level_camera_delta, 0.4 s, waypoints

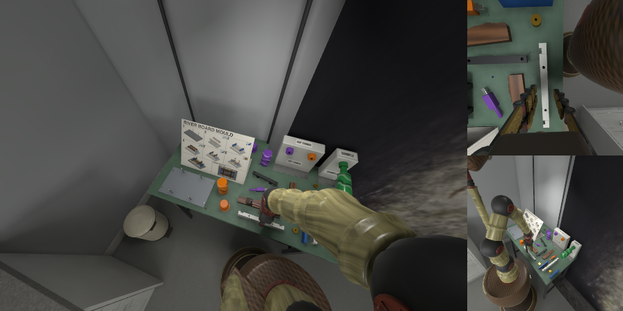R 138 790 161, 0 100 -1, -32 -1 -95, 38. Base. Camera 874, 0 83 55, 100 0 0

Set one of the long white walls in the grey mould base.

R498553502500500500500 B500500500
